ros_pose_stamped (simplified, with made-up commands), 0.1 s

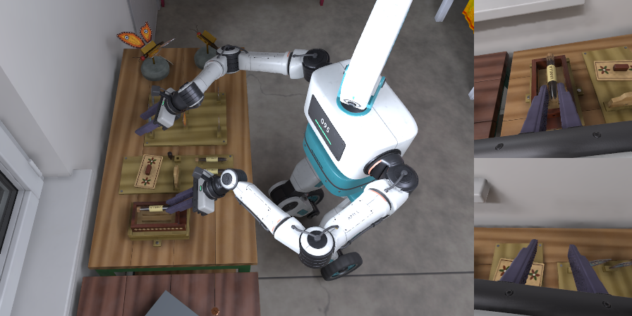R 651 -318 190, 62 -35 -71, -49 -87 0, 57. L 648 -19 124, 73 -26 -64, -34 -94 0, 18. Base. Camera 684 591 1317, -21 -50 -84, -93 37 2
right_pose: {position: {x: 0.6510, y: -0.3177, z: 0.1900}, orientation: {x: 0.894, y: -0.232, z: 0.370, w: 0.098}}
right_gripper: {position: 0.0568}
left_pose: {position: {x: 0.6478, y: -0.0191, z: 0.1238}, orientation: {x: 0.891, y: -0.154, z: 0.420, w: 0.075}}
left_gripper: {position: 0.0178}
base: {forward: 0.0000, left: 0.0000, turn_left: 0.000}

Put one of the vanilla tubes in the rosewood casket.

right_pose: {position: {x: 0.6511, y: -0.3176, z: 0.1901}, orientation: {x: 0.894, y: -0.232, z: 0.370, w: 0.098}}
left_pose: {position: {x: 0.6570, y: -0.0167, z: 0.1148}, orientation: {x: 0.891, y: -0.154, z: 0.420, w: 0.075}}
left_gripper: {position: 0.0152}
